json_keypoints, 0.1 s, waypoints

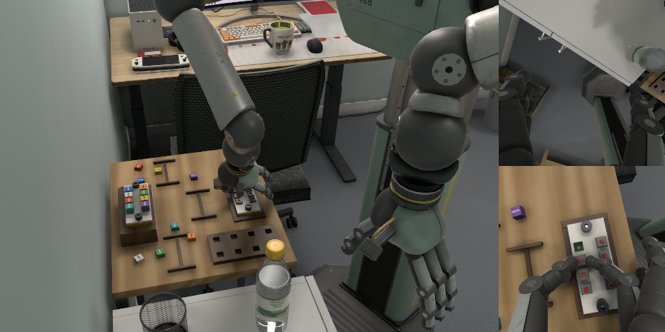R 342 -201 854, -28 -42 -87, -82 57 -1, 9, tips 0 -15 145, 23 82 143, 0 12 146, -23 83 143. L 484 310 1095, 0 0 -100, 0 -100 0, 126, tips 0 76 145, 23 -74 147, 0 -74 147, -23 -74 147. Camera 935 525 1629, -53 -60 -60, -76 65 1
{"right": {"points": [375.2, -151.5, 957.5, 353.8, -209.5, 853.7, 330.0, -193.0, 853.4], "thumb": [0.0, -14.7, 145.0], "index": [23.0, 82.5, 142.6], "middle": [0.0, 11.9, 146.1], "ring": [-23.0, 82.6, 142.7]}, "left": {"points": [483.7, 309.7, 1214.7, 483.6, 236.5, 1094.8, 483.6, 382.6, 1094.6], "thumb": [0.0, 75.7, 144.9], "index": [23.0, -74.1, 146.5], "middle": [0.0, -74.1, 146.5], "ring": [-23.0, -74.1, 146.5]}}

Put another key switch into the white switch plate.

{"right": {"points": [376.3, -151.4, 956.1, 350.5, -207.0, 852.4, 334.0, -195.6, 852.3], "thumb": [0.0, -13.2, 144.0], "index": [23.0, 83.2, 142.5], "middle": [0.0, 9.4, 145.6], "ring": [-23.0, 82.7, 142.6]}, "left": {"points": [484.9, 309.3, 1214.4, 485.0, 236.1, 1094.5, 484.4, 382.2, 1094.3]}}
